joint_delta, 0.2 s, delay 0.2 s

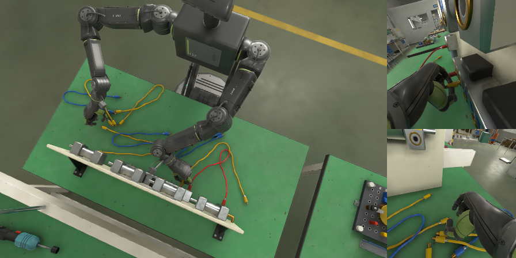R joints 88 72 -103 108 -136 52 -74, 540 -365 911, 29 33 -90, 74 -68 -1, 14, tips 17 27 106, 17 68 107, 6 43 74, -10 41 66, -21 39 59. L joints 86 -4 -115 47 -125 101 -26, 640 133 895, 43 27 -86, 7 -96 -26, 1, tips 17 -35 105, 19 -57 107, 6 -46 62, -10 -44 56, -22 -42 51. Torso joints 401. Base. Camera 653 189 2110, -22 -9 -97, -39 92 0

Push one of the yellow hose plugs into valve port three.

R498499499497499498501499t500500500i500501500m500500500r500500500l500500500 L479480534437465498475499t505477486i505522484m500500500r500500500l500500500 T501 B500500500
